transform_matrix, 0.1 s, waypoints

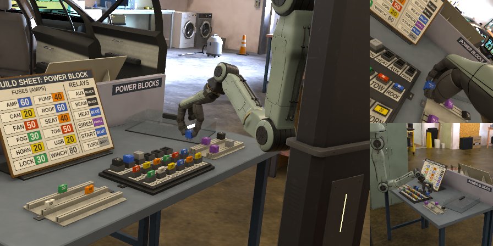R 521 1 96, 0 -1 -100, 95 32 -1, 21, tips 20 34 148, 31 74 150, 7 75 150, -13 52 68. Base. Camera -966 1119 613, 78 -57 -25, -57 -81 8
matrix: -0.325 0.946 -0.002 0.521 0.946 0.325 -0.012 0.001 -0.010 -0.005 -1.000 0.096; gripper: 0.021; thumb: 0.020 0.034 0.148; index: 0.031 0.074 0.150; middle: 0.007 0.075 0.150; ring: -0.013 0.052 0.068
base: 0.000 0.000 0.000

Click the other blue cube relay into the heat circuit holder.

matrix: -0.312 0.950 0.002 0.517 0.950 0.312 0.002 0.055 0.001 0.003 -1.000 0.096; gripper: 0.007; thumb: 0.023 0.065 0.137; index: 0.028 0.056 0.144; middle: 0.007 0.060 0.143
